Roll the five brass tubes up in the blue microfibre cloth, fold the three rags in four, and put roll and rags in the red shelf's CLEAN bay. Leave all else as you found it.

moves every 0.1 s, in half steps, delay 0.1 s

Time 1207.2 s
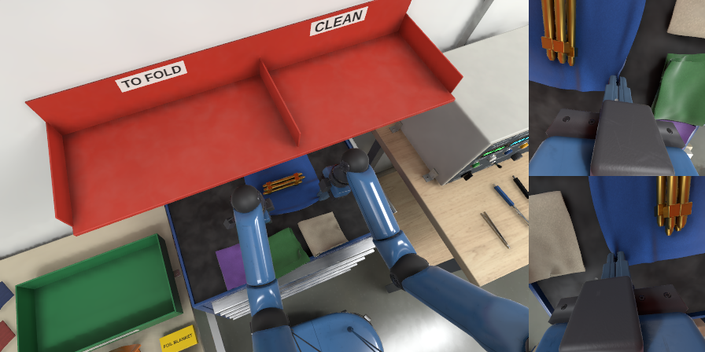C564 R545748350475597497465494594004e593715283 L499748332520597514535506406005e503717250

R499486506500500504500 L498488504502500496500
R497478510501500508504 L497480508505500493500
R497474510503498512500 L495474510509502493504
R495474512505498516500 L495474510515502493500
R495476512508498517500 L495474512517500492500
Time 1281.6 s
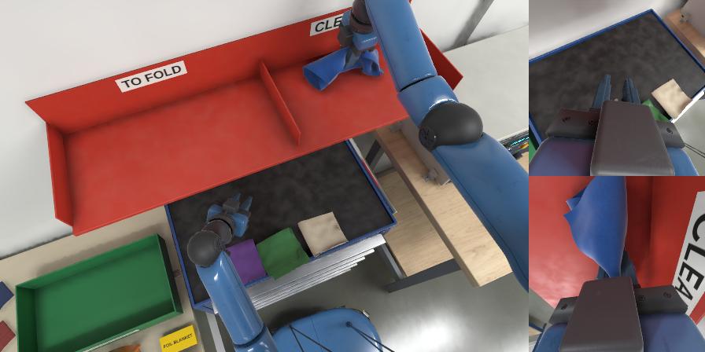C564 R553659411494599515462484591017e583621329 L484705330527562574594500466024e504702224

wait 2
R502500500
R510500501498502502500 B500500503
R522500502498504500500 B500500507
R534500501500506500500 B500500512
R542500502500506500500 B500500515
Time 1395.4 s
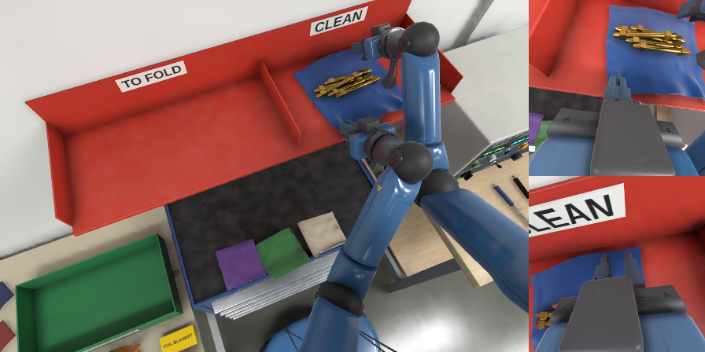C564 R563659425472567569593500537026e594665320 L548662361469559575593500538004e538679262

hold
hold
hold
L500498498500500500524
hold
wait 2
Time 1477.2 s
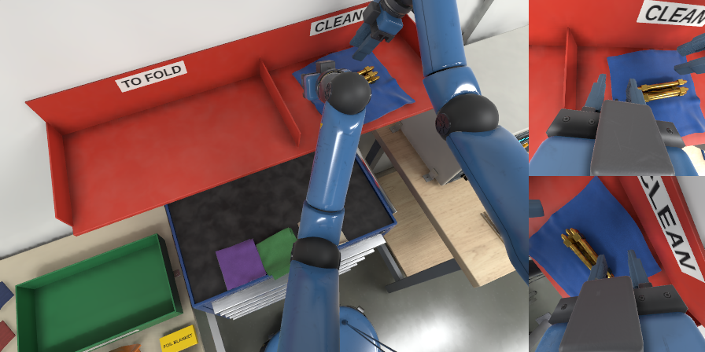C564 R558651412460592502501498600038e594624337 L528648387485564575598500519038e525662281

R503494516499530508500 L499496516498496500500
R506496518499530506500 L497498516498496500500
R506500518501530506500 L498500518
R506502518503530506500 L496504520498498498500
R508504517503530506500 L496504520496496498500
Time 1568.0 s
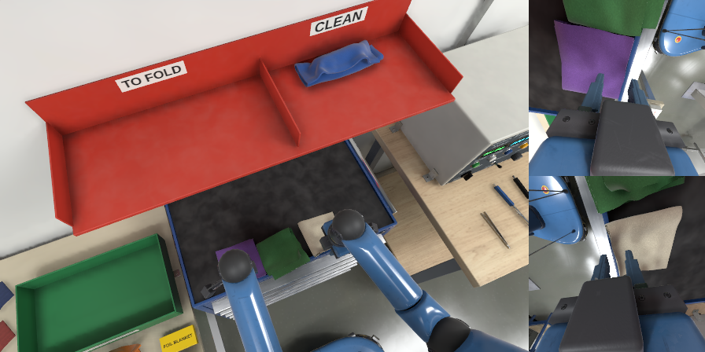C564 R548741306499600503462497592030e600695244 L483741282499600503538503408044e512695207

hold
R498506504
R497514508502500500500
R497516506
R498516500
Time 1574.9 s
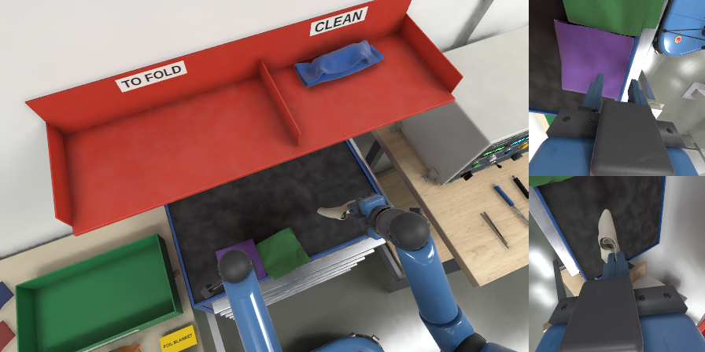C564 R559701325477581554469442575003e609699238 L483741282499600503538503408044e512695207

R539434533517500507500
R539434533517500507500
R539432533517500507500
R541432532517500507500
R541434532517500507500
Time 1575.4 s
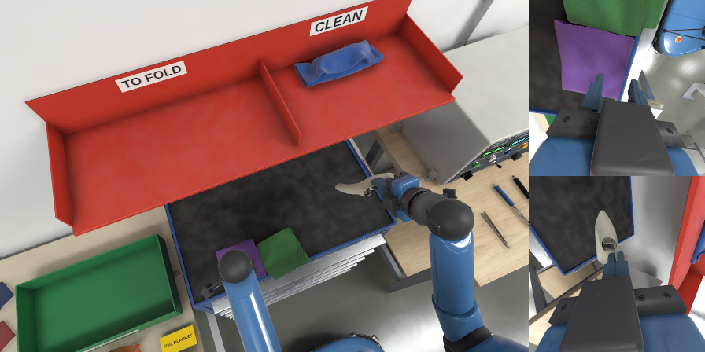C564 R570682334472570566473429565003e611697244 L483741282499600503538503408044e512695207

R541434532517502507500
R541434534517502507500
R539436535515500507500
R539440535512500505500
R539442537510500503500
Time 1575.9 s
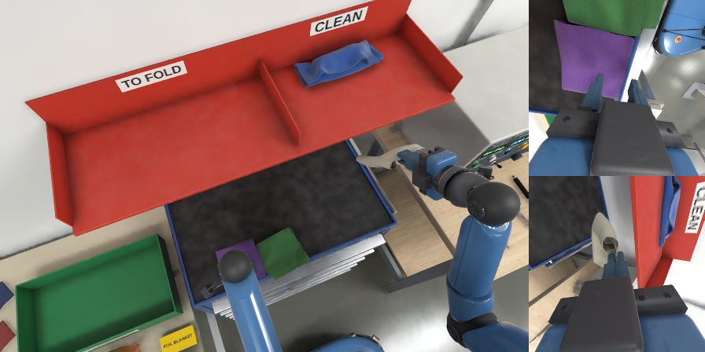C564 R582664343468558575478418553003e613694253 L483741282499600503538504408044e512695207

R537442537510500505500
R537442537510500505500
R539440537510500503500
R539440537510500503500
R539442535510500505500
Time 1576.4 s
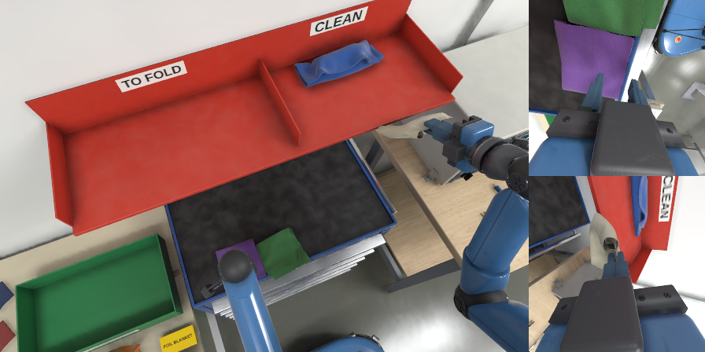C564 R592648354466549580481413545003e618687265 L483741282499600503538503408044e512695207

R537442537510500505500
R534446539510502503500
R522458544
R510472549502500502500
R503480554
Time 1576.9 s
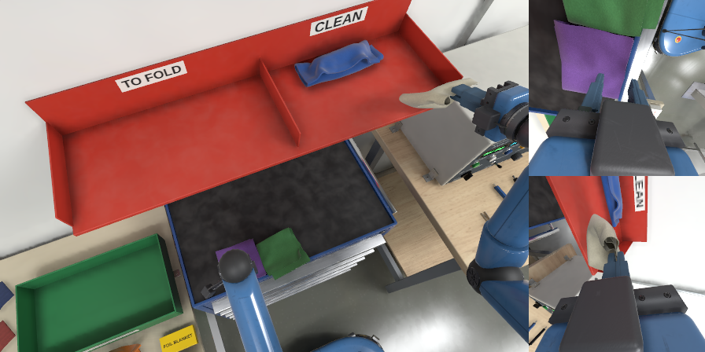C564 R601633365465541584484409538003e623679276 L483741282499600503538504408044e512695207

R499484556
R499486556
R499488554
R494492549
R488498543
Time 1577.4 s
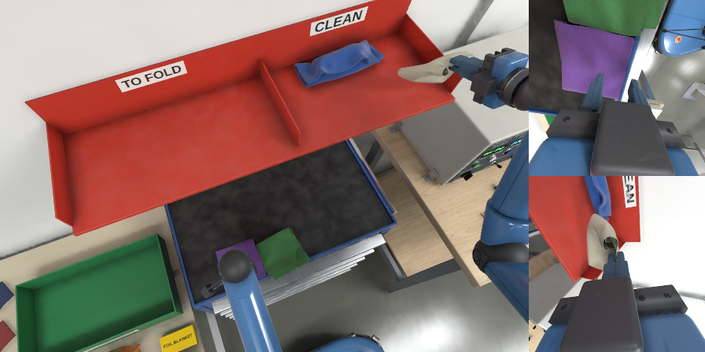C564 R602629381465541584485409538003e623670285 L483741282499600503538503408044e512695207

R485504539
R483508538
R483506538
R485508537
R485508537
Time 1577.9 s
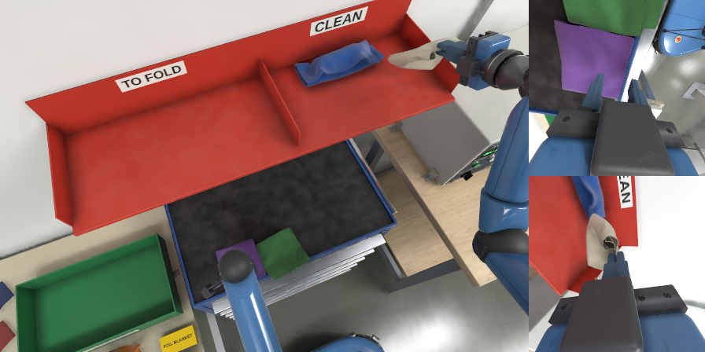C564 R598630393465541584484409538003e621664289 L483741282499600503538503408044e512695207

R485506535
R489506529
R492504521
R495502509
hold
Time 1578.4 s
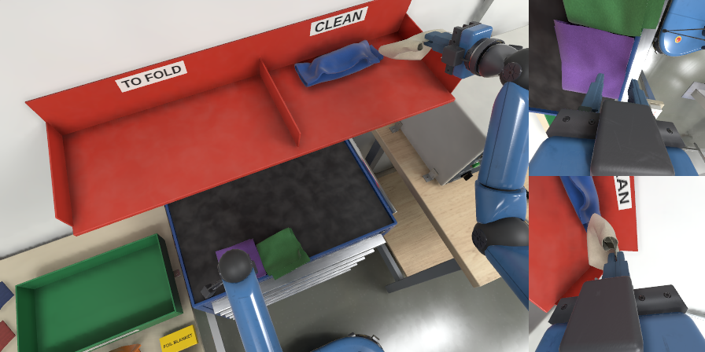C564 R594632402465541584484409538003e619660292 L483741282499600503538503408044e512695207

hold
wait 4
R500498500
hold
R503498494 L503498494 B502500500
R505500488 L505500488 B505500500
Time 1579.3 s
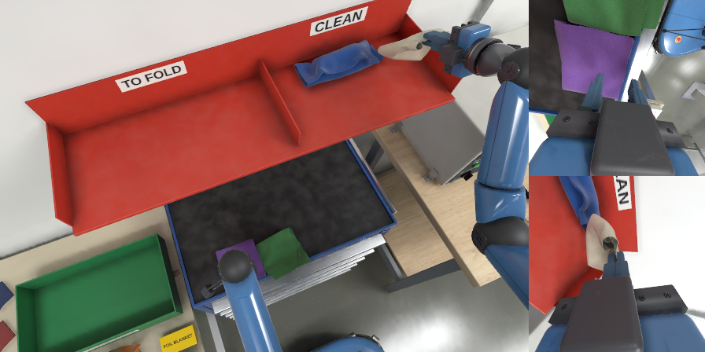C564 R594632402465541584485409538003e619660292 L483741282499600503538503408044e512695207

R507500485 L507500485 B508500500
R507502485 L507500483 B511500500
R508500481 L508502481 B513500500
R508502479 L508502477 B514500500
R510500477 L510500475 B514500500
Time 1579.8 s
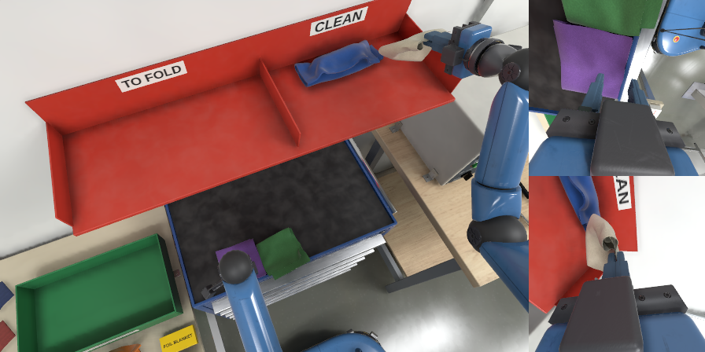C564 R594632402465541584485409538003e618663294 L483741282499600503538504408044e512697207

R512498473 L512498473 B514500500
R512498473 L512498473 B513500499
R510500475 L510500475 B512500499
R508498479 L508500479 B511500500
R507498485 L507500485 B509500500
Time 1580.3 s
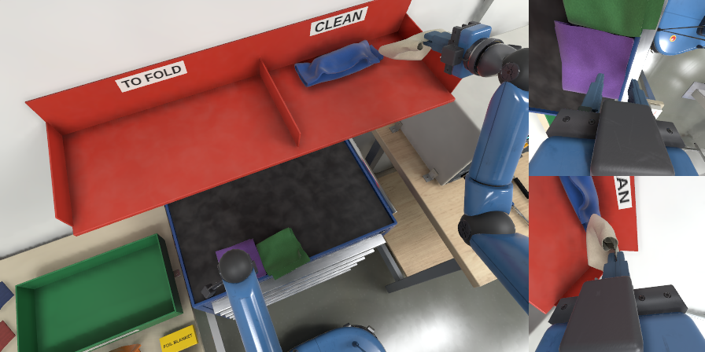C564 R594632402465541584485409538003e617667298 L483741282499600503538504408044e511700207

R503500490 L503500490 B506500500
hold
R501496494 L502498496
R503494494
hold
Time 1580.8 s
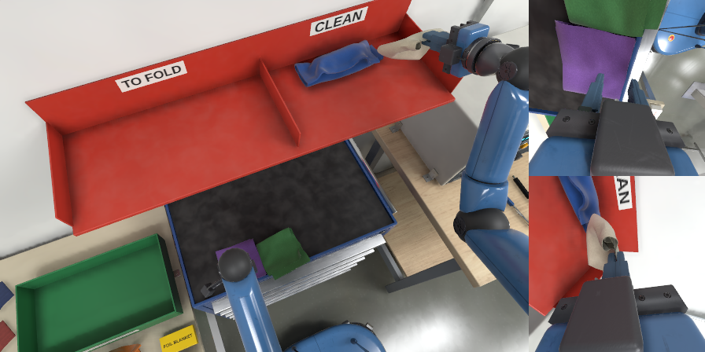C564 R594633402465541584485409538003e616668300 L482742283499600503538503408044e511700208

hold
hold
hold
hold
hold
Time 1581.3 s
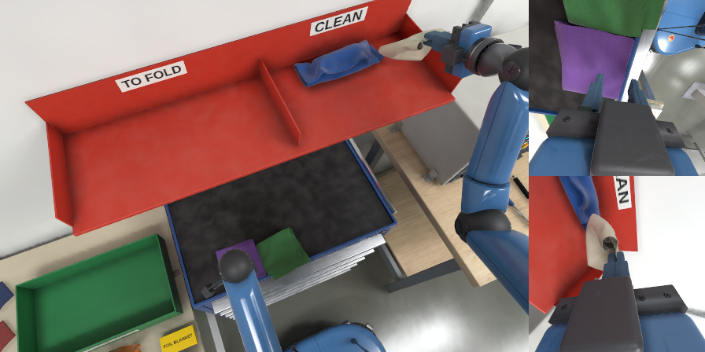C564 R594632402465541584485409538003e616668300 L483741283499600503538503408044e511700208

hold
hold
hold
hold
hold
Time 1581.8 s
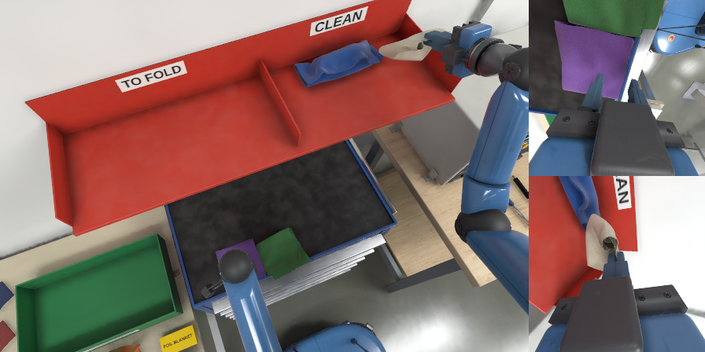C564 R594632402465541584485409538003e616668300 L483741282499600503538504408044e511700208

hold
hold
R500498500494498501500
R498496500488496501500
R498494500482492500500
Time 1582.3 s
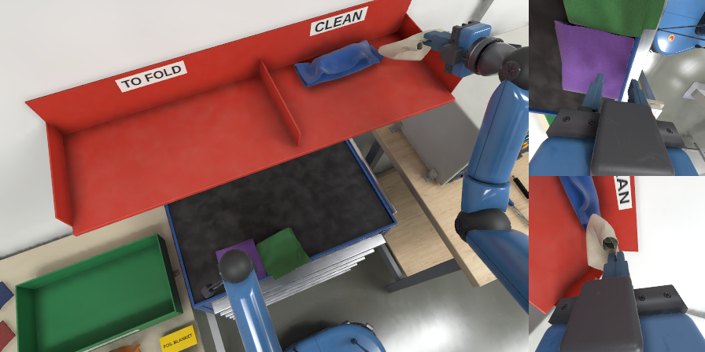C564 R594632402464542583485409539003e617667300 L483741282499600503538503408044e511700208

R496494502476490500500
R496494502474490500500
R496492502476490500500
R496492500476490500500
R496492500476490498500
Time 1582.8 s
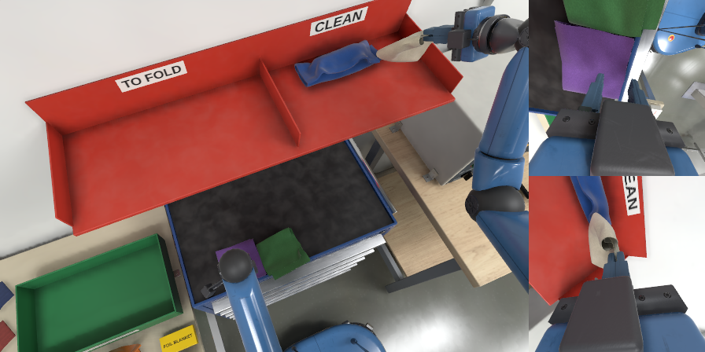C564 R593631403458558569481419556003e618655308 L483741283499600503538503408044e511700208

R496492500476490498500
R496492502474490500500
R496494504474492500500
R496494504476492500500
R496494504476490500500
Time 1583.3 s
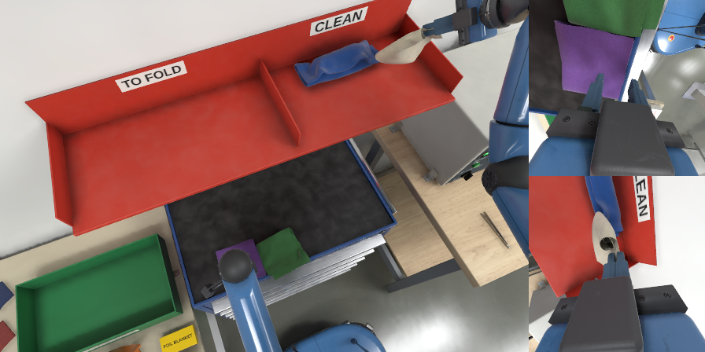C564 R592629404452573549474435572003e619639315 L483741282499600503538504408044e511700208

R496494504476490500500
R496494504476490500500
R496494504476492500500
R496494502480494500500
R496496500486494499500
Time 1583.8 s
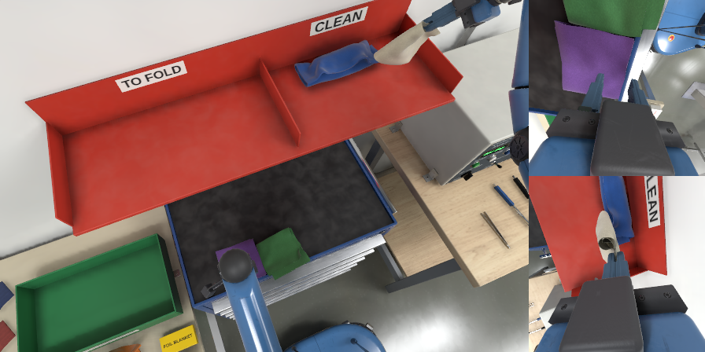C564 R591628405449582525467454582003e620616319 L483741282499600503538503408044e511700208

R498498498
hold
hold
hold
hold
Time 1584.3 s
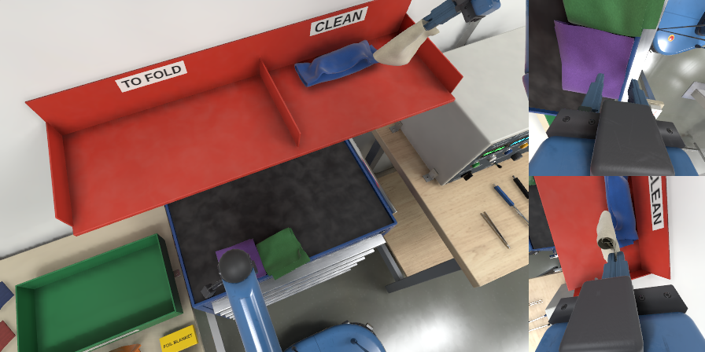C564 R590627405448583519465459584003e620605319 L483741282499600503538503408044e511700208

hold
R500502502501502494500
R500506504505506490500
R499510506507510483500
R499514510508512479500
R499512512510510477500
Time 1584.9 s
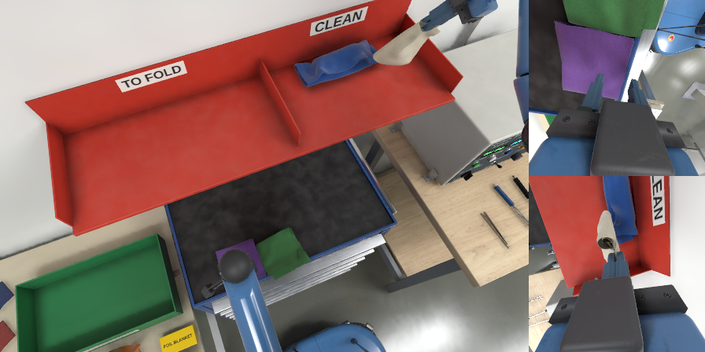C564 R590629406456586524465459584003e617610319 L483741282499600503538504408044e511700208

R499514512510510477500
R501516508510510479500
R502518504509510483500
R502520500505508488500
R502524498503504490500
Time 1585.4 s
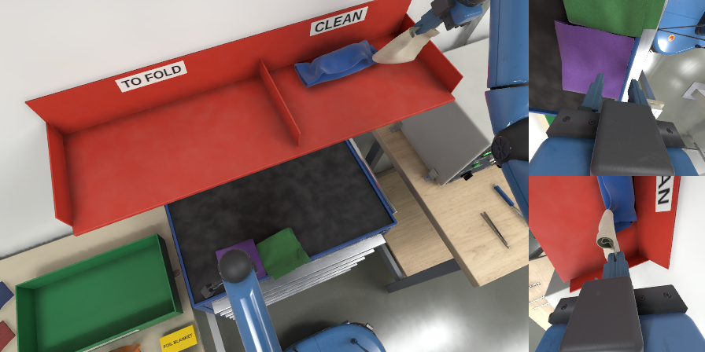C564 R590633409476590535466458584003e611618318 L483741282499600503538503408044e511700208

R504526496503504492500
R503524492501504494500
R505524488500502496500
R507524483498500498500
R508522481496500498500
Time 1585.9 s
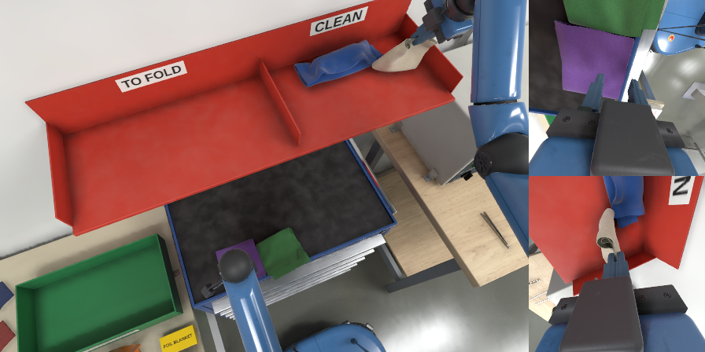C564 R591640408484591538466459584003e608628317 L483741283499600503538503408044e511700208

R508522481
R508522481498500498500
R508524481
R506522479
R506522481498500500500
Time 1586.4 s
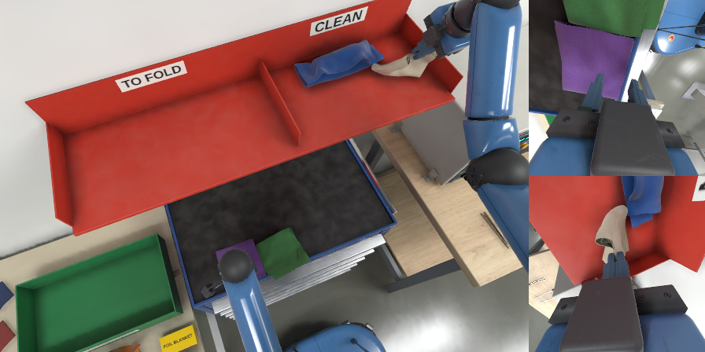C564 R594647402485592536465461585003e609637315 L483741282499600503538503408044e511700208

R508522481
R508520481
R507516483
R505512488
R503508494
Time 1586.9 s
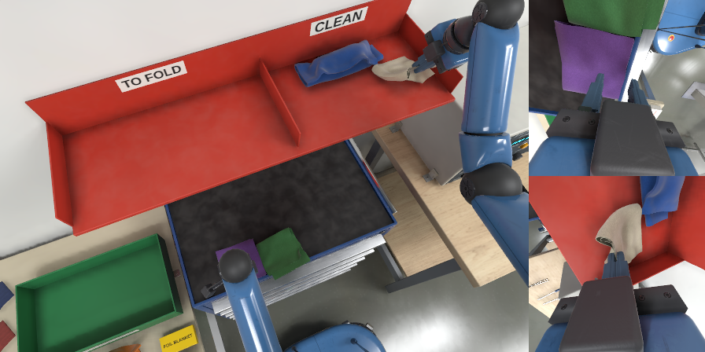C564 R595652398485592536465461585003e610645312 L483741282499600503538503408044e511700208

hold
hold
hold
R502502496502500500500
R503504490504498502500
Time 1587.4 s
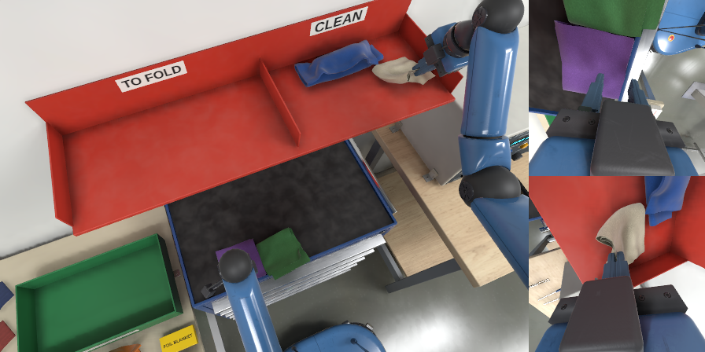C564 R596653397485592536465461585003e611647312 L483741282499600503538503408044e511700208

R505508488504498502500
R505510486504500502500
R507510483506500501500
R506510481506500503500
R504510482504500504500
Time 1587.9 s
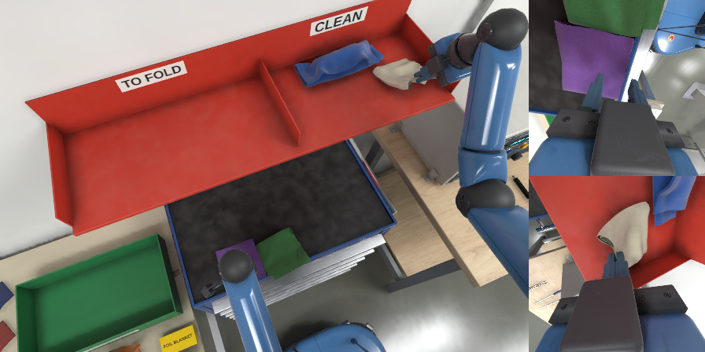C564 R597656393483590540465456583003e612654309 L483741282499600503538503408044e511700208

R505510484506500501500
R507510485506500501500
R507512485506500503500
R507510483506498503500
R507510483506500503500
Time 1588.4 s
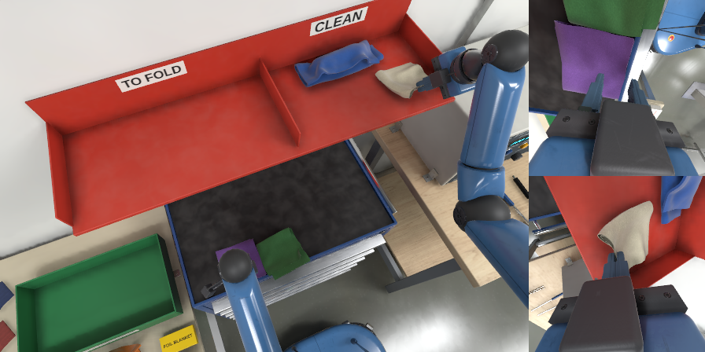C564 R599659389481587546467450580003e614662304 L483741282499600503538503408044e511700208

R505508488504500502500
R503506492504500502500
R502504496
hold
hold
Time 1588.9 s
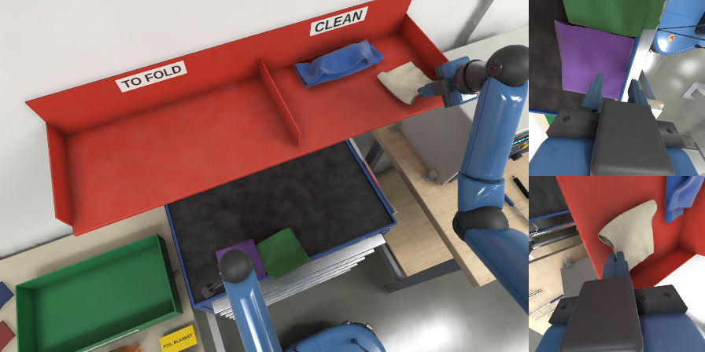C564 R600661386479585549467447578003e615667300 L483741282499600503538503408044e511700208

R502504498506500501500
R502510496510500503500
R502512496512500505500
R502510496512500505500
hold
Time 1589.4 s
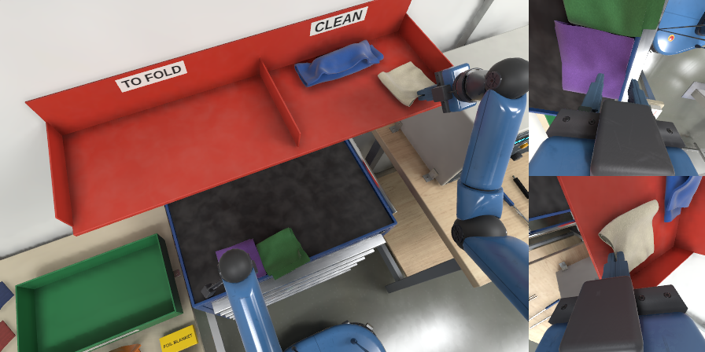C564 R600663386477580555469440574003e616671297 L483741282499600503538503408044e511700208

hold
hold
R500500500
R500500500500500500515
R500498500
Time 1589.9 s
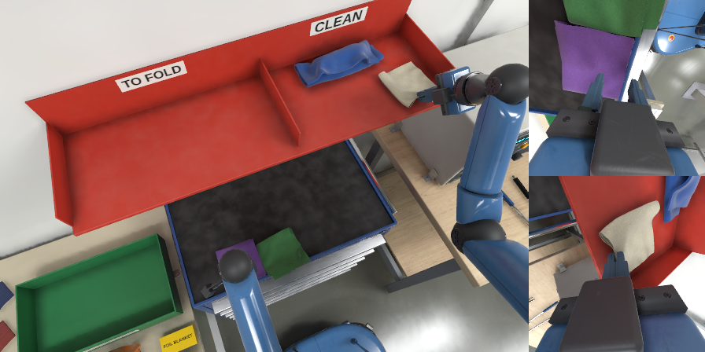C564 R600664385477579557469439573003e616673295 L483741283499600503538503408044e511700208

R500496500
R500496502
R498496502
R498496502
R498498502
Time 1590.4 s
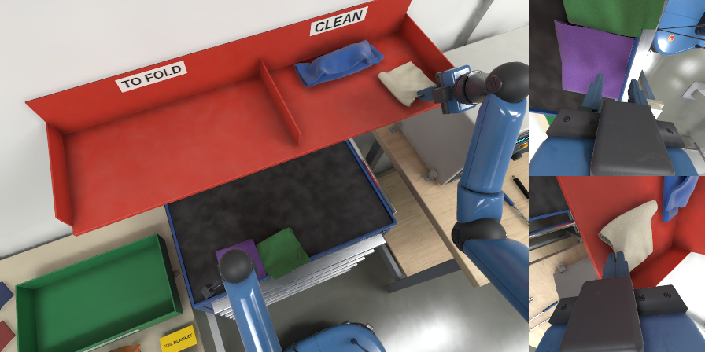C564 R600663386477579557469439573010e616673296 L483741282499600503538503408044e511700208

hold
hold
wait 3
R502496496
R503492492502500502500
R505488490504500502500
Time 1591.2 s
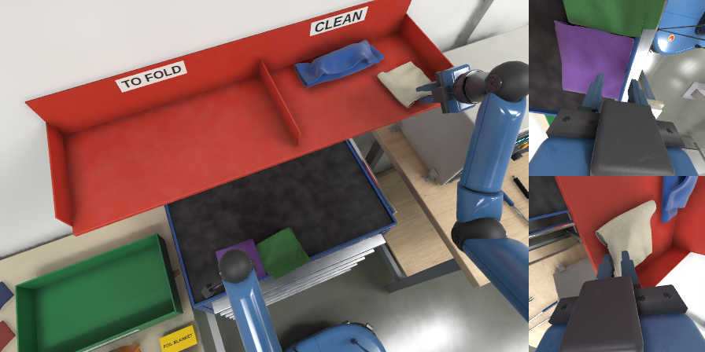C564 R600662386477579557469439573018e616673296 L483741282499600503538503408044e511700208

R507486485504500502500
R509484483504500502500
R508484481504500502500
R506480475510500505500
R505478471517500507500
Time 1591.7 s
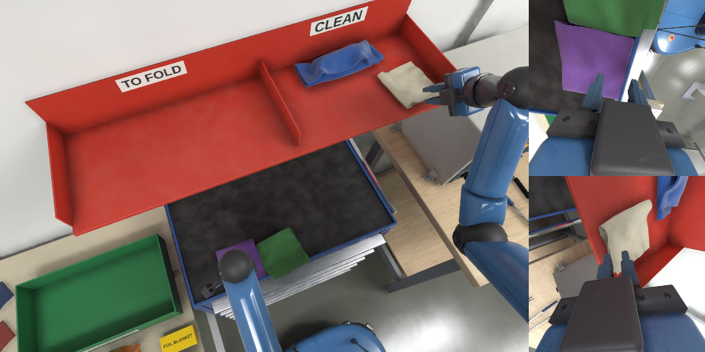C564 R602659382475576560470435570018e617674294 L483741282499600503538503408044e511700208

R505476467519500508500
R505476465519500508500
R505480471515500507500
R502484480510500505500
R501492490
